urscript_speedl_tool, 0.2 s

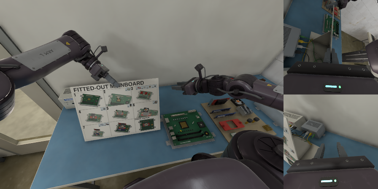R 199 408 460, -54 56 63, 76 0 65, 40. L -120 343 395, 72 64 -26, 13 -50 -86, 3. Base. Head -25 46. Camera 598, 0 72 69, 100 0 0

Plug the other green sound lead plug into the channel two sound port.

speedl(in_tool([0.000, 0.000, 0.000, 0.00, 0.00, 0.00]), a=5) # right
rq_move(161) # right
speedl(in_tool([0.000, 0.000, 0.000, 0.00, 0.00, 0.00]), a=5) # left
rq_move(163) # left
set_base([0.000, 0.000, 0.00])
set_head([0.00, 0.00])
